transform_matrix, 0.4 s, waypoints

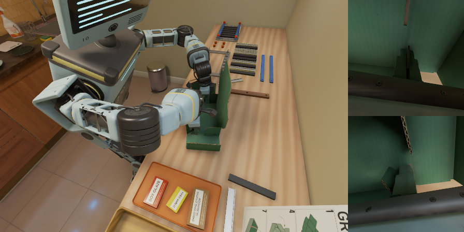R 482 -108 33, 13 2 -99, 10 -100 -1, 0. L 526 118 16, 20 -3 -98, 4 100 -2, 2. Base. Camera 503 -587 677, -17 64 -75, 98 18 -7
right matrix: 0.986 0.097 0.135 0.482 0.095 -0.995 0.024 -0.108 0.136 -0.011 -0.991 0.033; gripper: 0.000
left matrix: -0.979 0.042 0.197 0.526 0.038 0.999 -0.025 0.118 -0.198 -0.017 -0.980 0.016; gripper: 0.002
base: 0.000 0.000 0.000

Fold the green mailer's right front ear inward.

right matrix: 0.990 0.052 0.133 0.456 0.050 -0.999 0.022 -0.074 0.134 -0.015 -0.991 0.024
left matrix: -0.982 0.054 0.180 0.525 0.051 0.998 -0.020 0.120 -0.180 -0.010 -0.984 -0.003; gripper: 0.000
base: -0.001 0.000 0.000
